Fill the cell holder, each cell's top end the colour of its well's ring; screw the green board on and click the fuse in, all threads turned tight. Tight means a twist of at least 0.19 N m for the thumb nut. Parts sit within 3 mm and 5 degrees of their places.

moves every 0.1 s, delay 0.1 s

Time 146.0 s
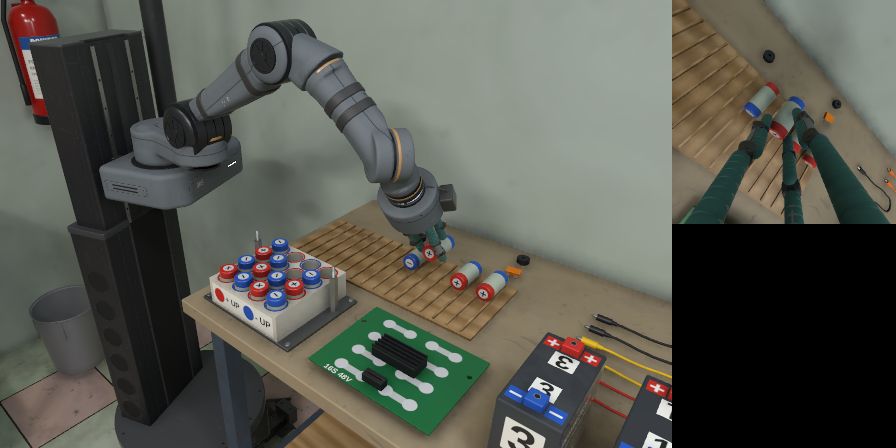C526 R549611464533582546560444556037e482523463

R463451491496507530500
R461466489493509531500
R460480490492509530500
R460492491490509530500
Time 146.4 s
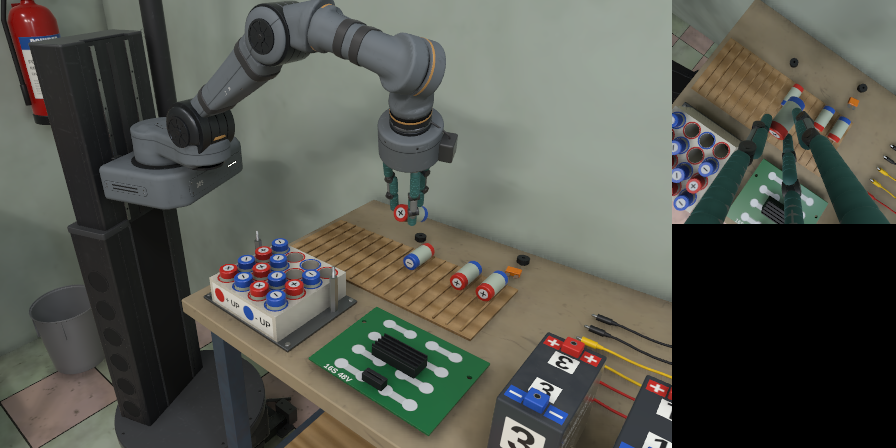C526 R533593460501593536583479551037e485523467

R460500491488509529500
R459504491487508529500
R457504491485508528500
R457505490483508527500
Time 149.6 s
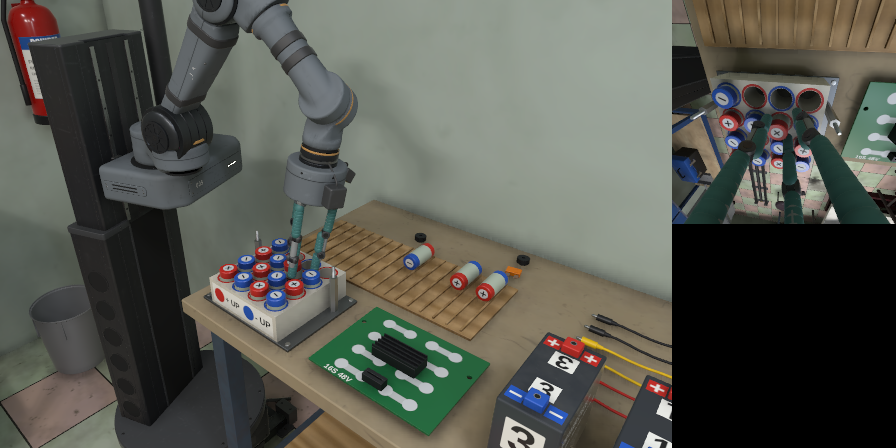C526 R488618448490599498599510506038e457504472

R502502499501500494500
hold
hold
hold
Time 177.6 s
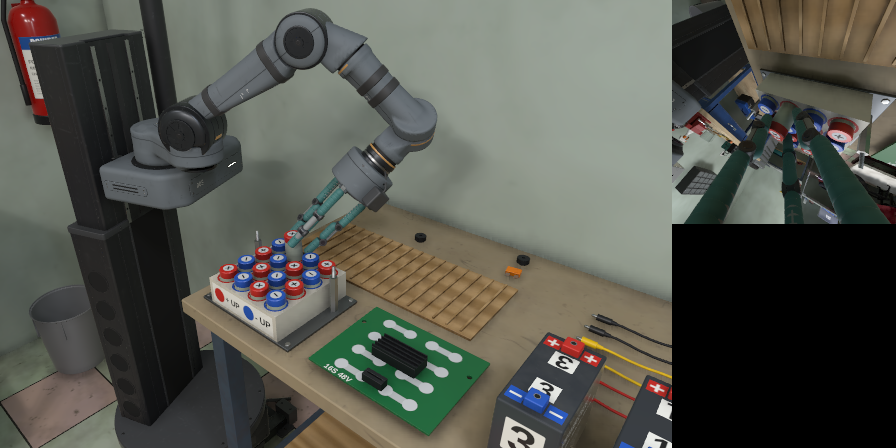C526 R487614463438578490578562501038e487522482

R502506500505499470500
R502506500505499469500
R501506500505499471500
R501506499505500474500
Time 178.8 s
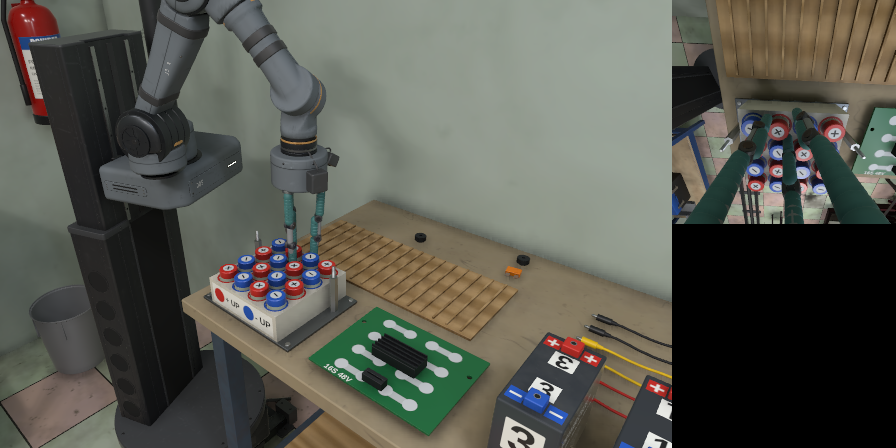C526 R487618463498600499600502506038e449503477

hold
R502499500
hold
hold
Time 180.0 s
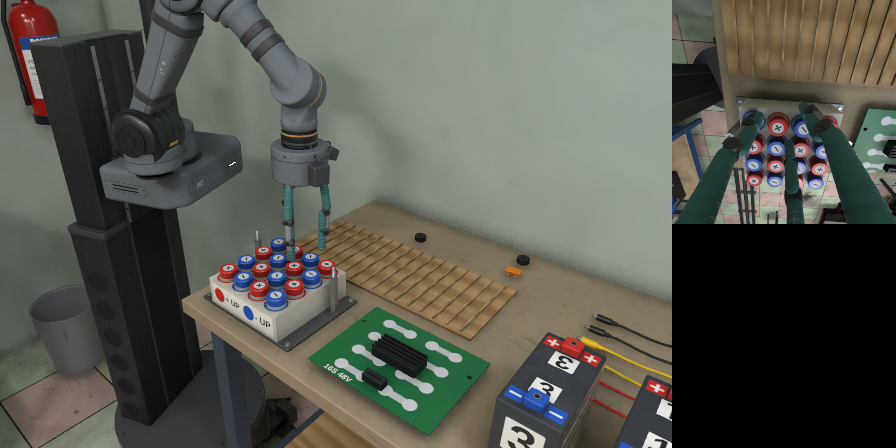C526 R488612462499600499599501511063e445502477

R516474475500491499500
R525486462499486500500
R532495452499483500500
R534500446499482499500
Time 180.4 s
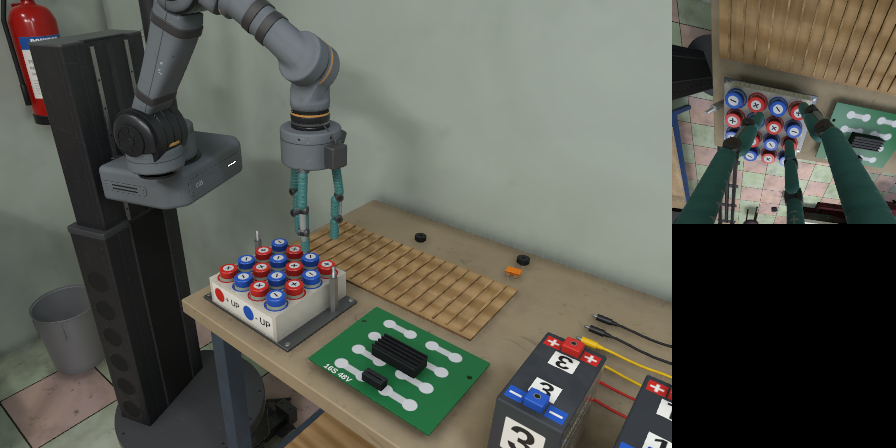C526 R498604448500600498596501529063e450505472

R534501445498481498500
R534503445498481498500
R535508446497481498500
R535515446497481498500
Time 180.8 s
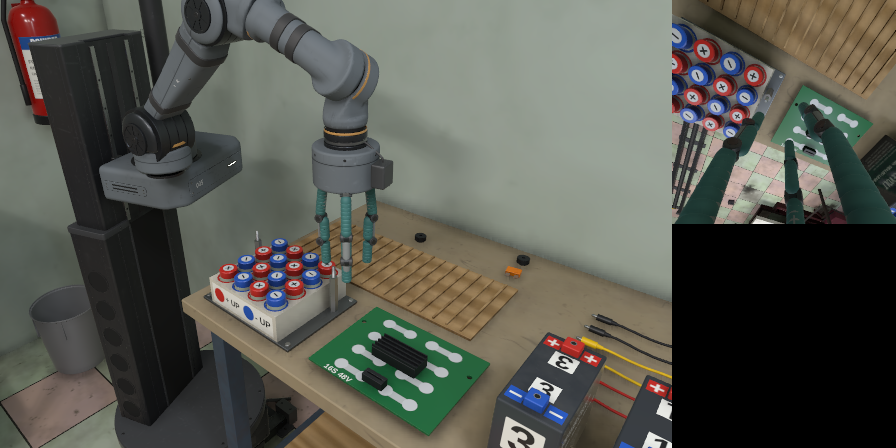C526 R512605424502600497584500554063e464517459

R534523448497481498500
R531529452497483498500
R524530464497488498500
R515526477498492499500
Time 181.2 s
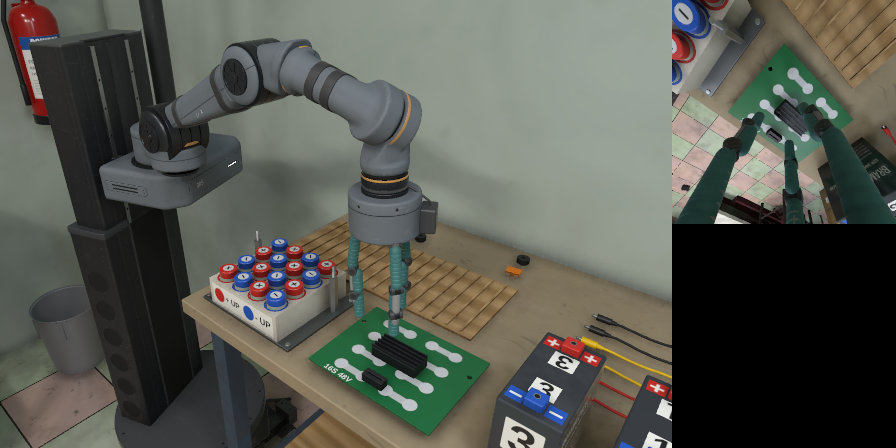C526 R525617405504600496569500573063e478538447

R508516488498496499500
R504508495
hold
R500501500
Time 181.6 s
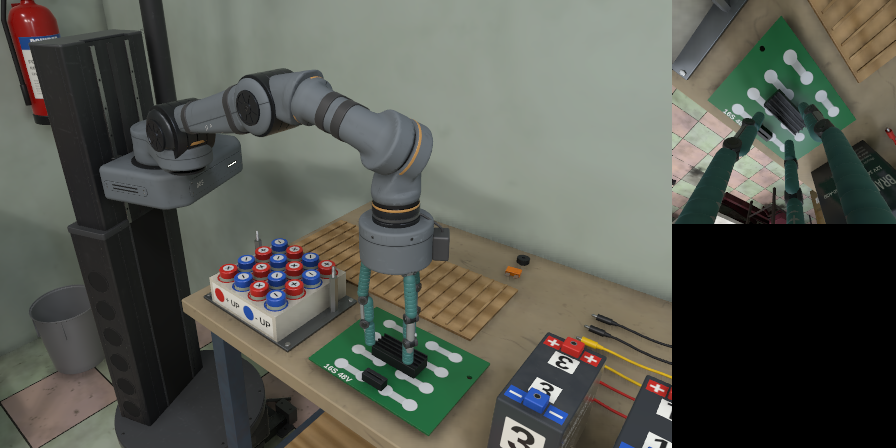C526 R527621402505600495566501575063e480543446

hold
hold
R501501500
R500503500
R500507500
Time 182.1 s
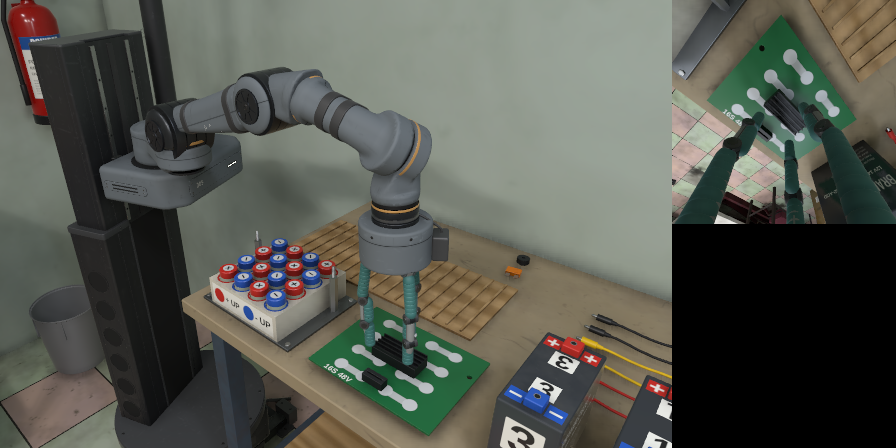C526 R527622402505600494566501575063e480543446

R500510500
R500512500
R500512500
R500508499
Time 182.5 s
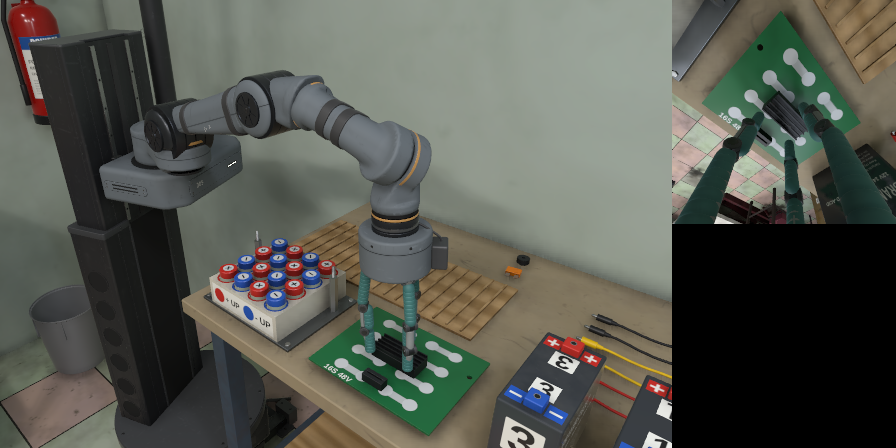C526 R527626402505600495566501575063e480545445

R500503500
R500501500
hold
hold
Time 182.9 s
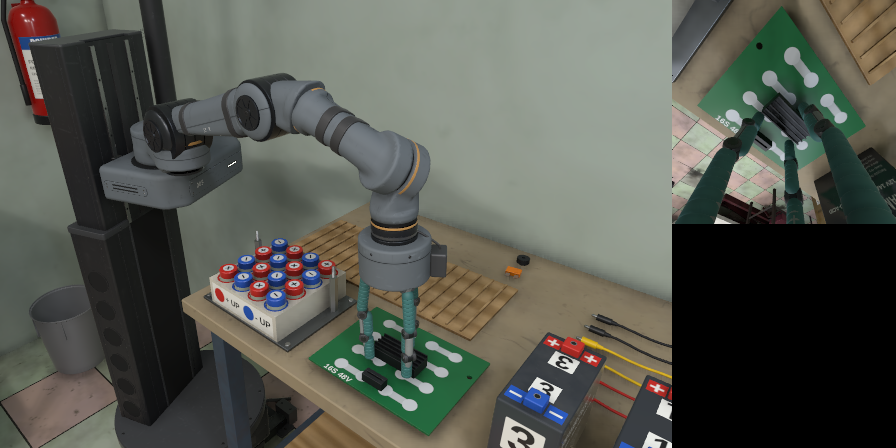C526 R527628402505600494566501575063e480545445

R501500500500500500477
R500501500
hold
hold
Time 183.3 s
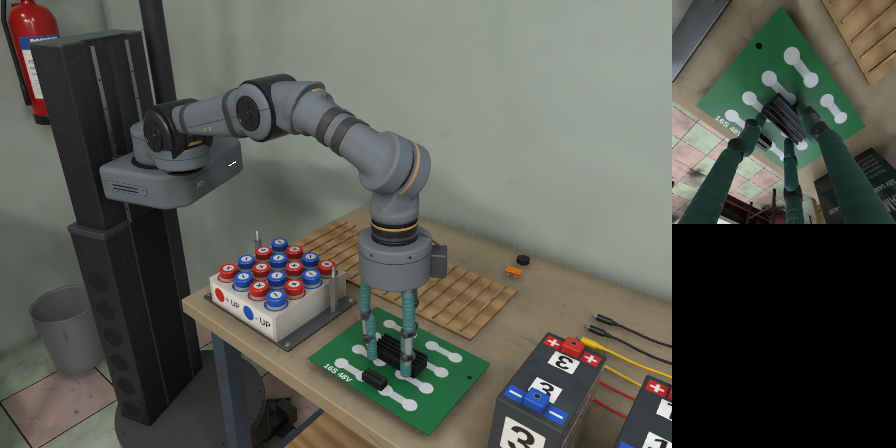C526 R527628402505600495566501575053e480545445

hold
hold
R500496500
R500489500
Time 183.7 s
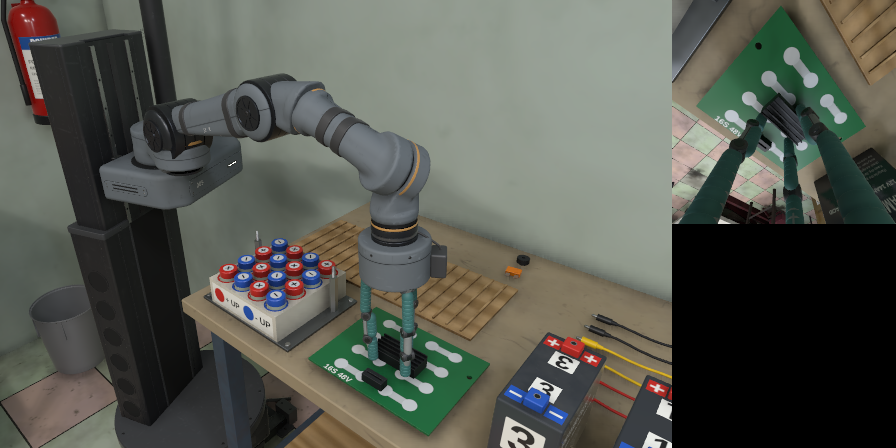C526 R527628402505600495566501575052e480545445

R499471501
R496455503
R487446511
R477447521e474454514
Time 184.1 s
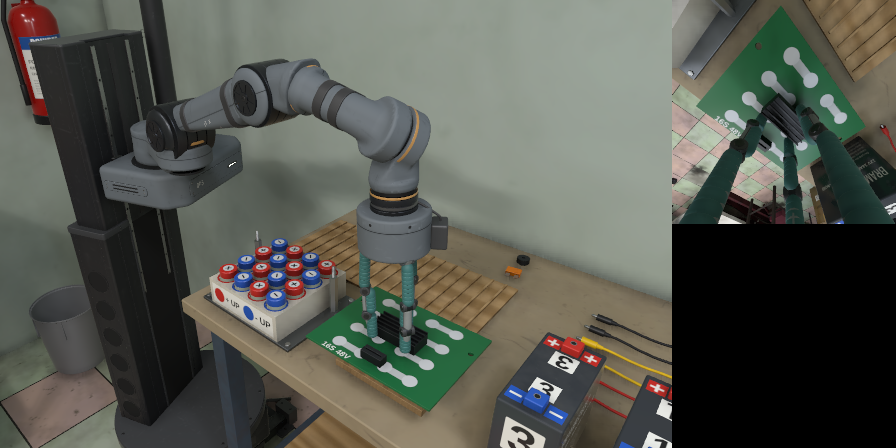C526 R525611404506600494566501575052e477535448

R466460530e462450519
R458477536e456451523
R455490539
R454496541
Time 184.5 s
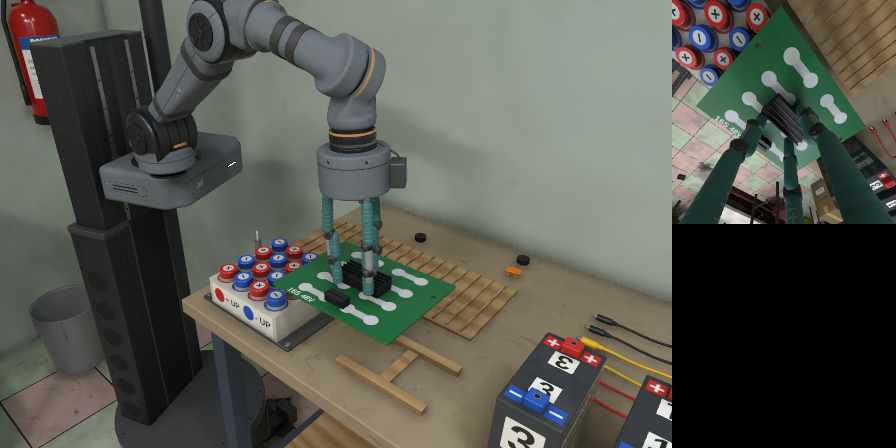C526 R508600418506600493566501575052e458514458

R453499542
R452499541
R453500540
R456502539
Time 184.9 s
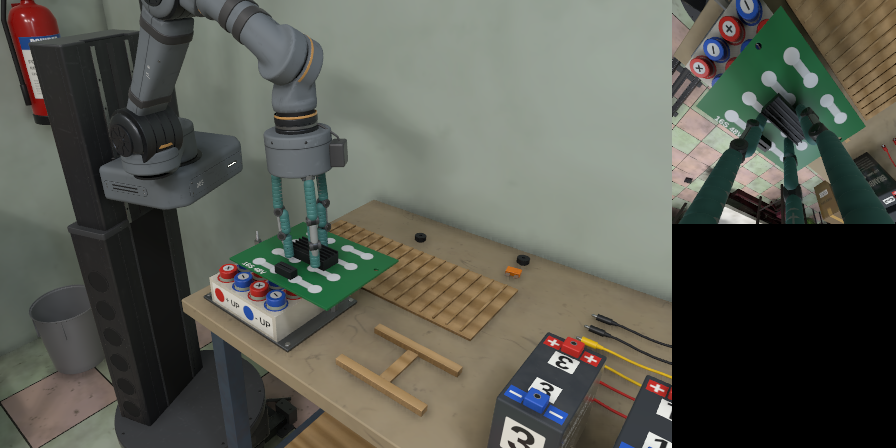C526 R488600435506600493566501575052e439502470

R465507532
R474512523
R485513513
R494508505
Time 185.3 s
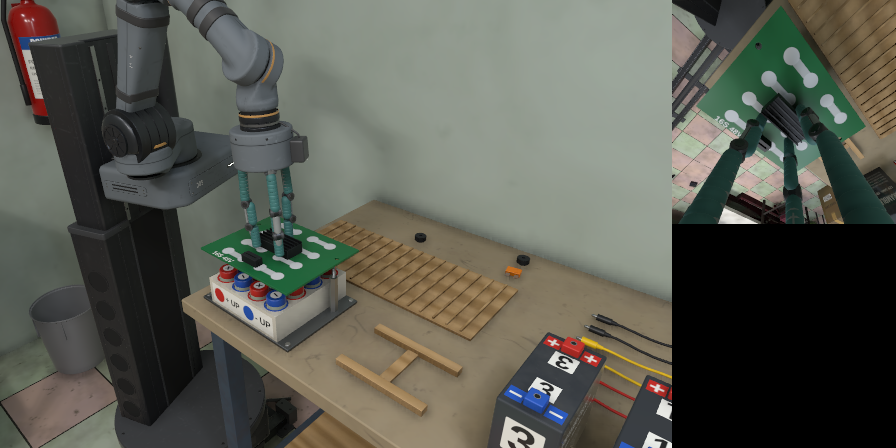C526 R477604446506600494566501575052e430498475

R499503501
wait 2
R500499500
hold
R500500501
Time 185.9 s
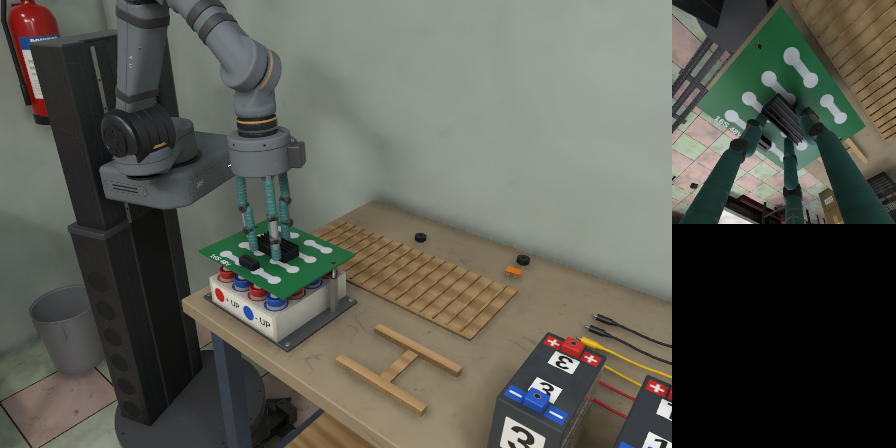C526 R476605446505600495566500575052e430499475

R500501501
R500502501499500500500
R500502501
R500503500
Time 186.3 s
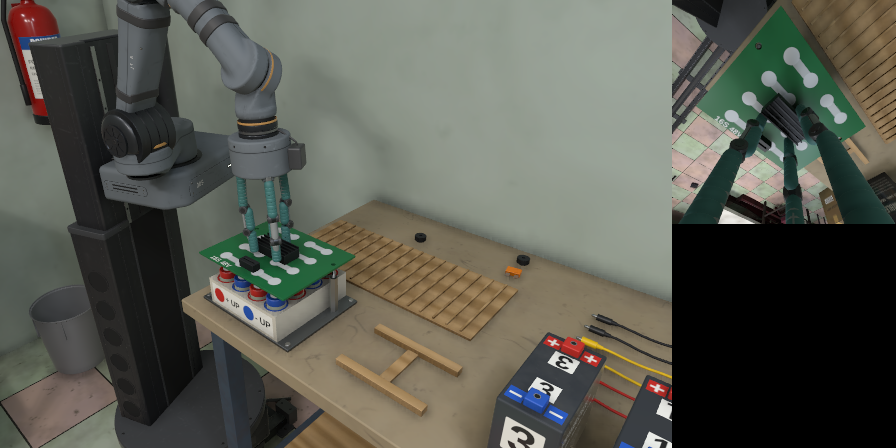C526 R476607446505600494566501575052e431499475

R500504500
R500506500
R500507500
R499507500
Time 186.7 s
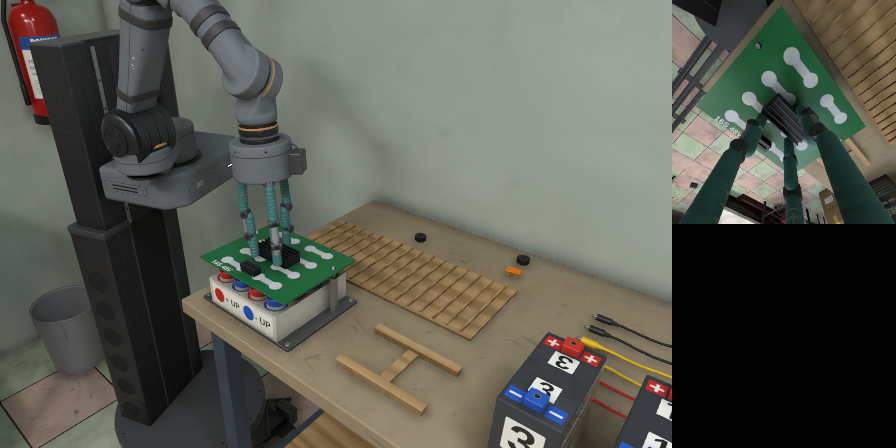C526 R477609446505600494566501575052e432499474

R500506500
R500504500
R500502500
hold
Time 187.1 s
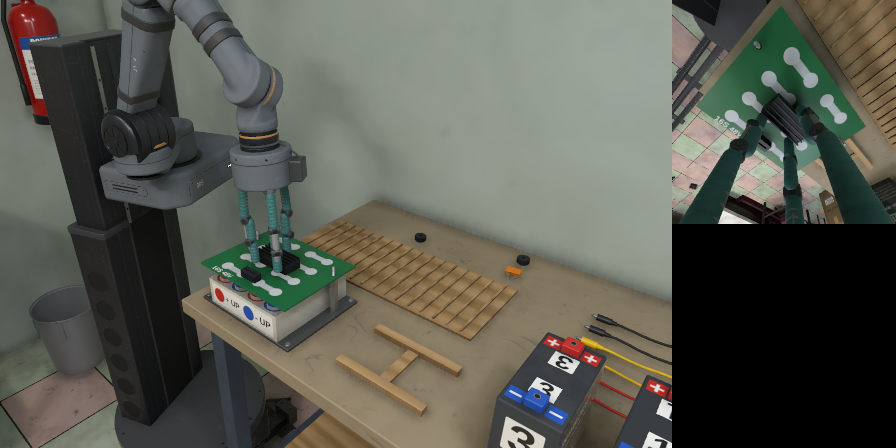C526 R477612446505600494566501575052e433500473

hold
hold
R500501500500498500510
R500501500500497500509
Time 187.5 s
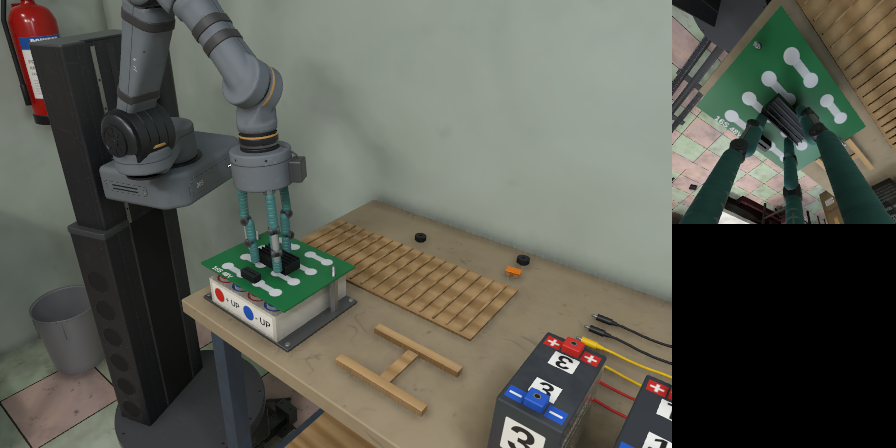C526 R476612446506600495565500576053e434500473

R500500500
R500498500499499500500
R500494500
R501487501
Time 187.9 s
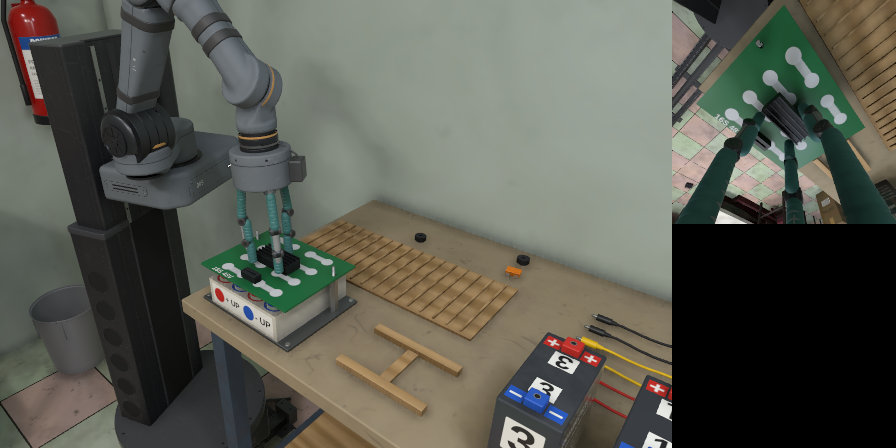C526 R476611446506600494564501577061e433500473

R506478504500498500500
R512474510500496501500
R525482519500492501500
R537493528501489502500
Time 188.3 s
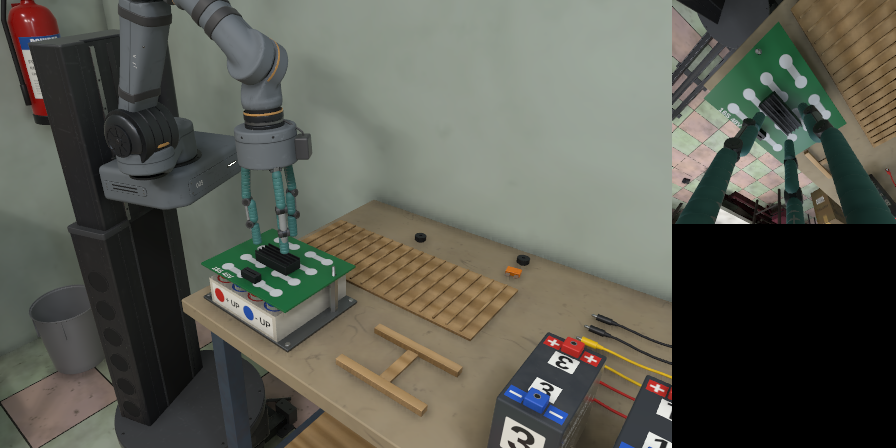C526 R482602451506600494559501581061e432498477

R545499534501486502500
R548500536500485502500
R548500538500484501500
R549501538501484501500e539511511
